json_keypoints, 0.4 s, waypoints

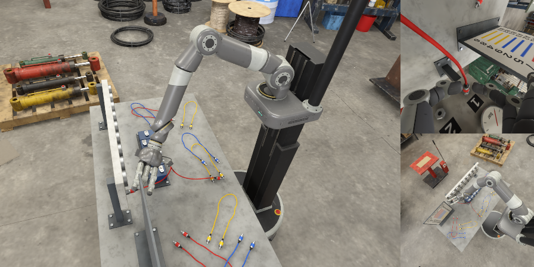R 757 178 1012, 54 58 -61, 4 71 71, 18, tips 0 -22 158, 30 125 157, 0 20 160, -30 124 157. Base. Camera 835 868 1989, -32 -65 -69, -93 37 8
{"arm": {"points": [692.7, 108.3, 1085.6, 756.5, 164.3, 998.6, 758.1, 191.2, 1025.5], "thumb": [0.0, -21.8, 157.9], "index": [30.3, 124.6, 156.6], "middle": [0.0, 19.6, 160.3], "ring": [-30.3, 124.3, 156.8]}, "base": [0.0, 0.0, 0.000]}

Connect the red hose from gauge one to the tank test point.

{"arm": {"points": [592.7, 93.2, 1097.6, 638.4, 140.7, 995.6, 655.3, 163.3, 1020.7], "thumb": [0.0, -21.6, 158.1], "index": [30.3, 124.6, 156.4], "middle": [0.0, 19.9, 160.3], "ring": [-30.3, 124.2, 156.7]}, "base": [0.3, 0.0, 0.000]}
